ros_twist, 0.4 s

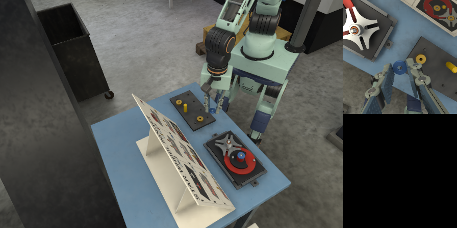R 439 0 1027, 0 -1 -100, 36 -93 1, 25. Base. Camera 961 246 1655, -49 -43 -76, -59 80 -7

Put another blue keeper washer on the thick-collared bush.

twist: {linear: {x: 0.093, y: 0.199, z: -0.016}, angular: {x: 0.00, y: 0.00, z: 0.00}}
gripper: {position: 0.000}
cmd_vel: {linear: {x: 0.000, y: 0.000}, angular: {z: 0.000}}
